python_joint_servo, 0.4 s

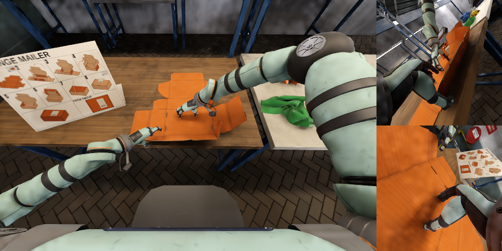R joints 106 29 -127 80 0 19 75, 521 2 815, 13 2 -99, -3 100 2, 67, tips 13 -1 104, 18 78 105, 4 79 105. L joints 7 59 -31 133 35 -32 29, 384 146 843, 33 -33 -88, -63 62 -47, 45, tips 13 0 101, 13 -79 102, 5 -37 62. Torso joints 228. Base. Head 0 50. Camera 143 1 1337, 52 0 -86, 0 -100 0
right.servo_j([1.846, 0.510, -2.217, 1.404, 0.003, 0.338, 1.309])
right.gripper.move(0.067)
right.move_thumb(0.013, -0.001, 0.104)
right.move_index(0.018, 0.078, 0.105)
right.move_middle(0.004, 0.079, 0.105)
left.servo_j([0.118, 1.031, -0.549, 2.327, 0.610, -0.553, 0.499])
left.gripper.move(0.045)
left.move_thumb(0.013, 0.000, 0.101)
left.move_index(0.013, -0.079, 0.102)
left.move_middle(0.005, -0.037, 0.062)
torso.move(0.228)
base.move(0.000, 0.000, 0.000)
head.move(-0.001, 0.881)

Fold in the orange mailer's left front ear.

right.servo_j([1.815, 0.497, -2.212, 1.373, -0.002, 0.340, 1.295])
right.gripper.move(0.065)
right.move_thumb(0.013, 0.000, 0.105)
right.move_index(0.018, 0.079, 0.105)
right.move_middle(0.003, 0.079, 0.105)
left.servo_j([0.123, 1.024, -0.550, 2.319, 0.609, -0.552, 0.498])
left.move_index(0.013, -0.080, 0.102)
left.move_middle(0.005, -0.037, 0.063)
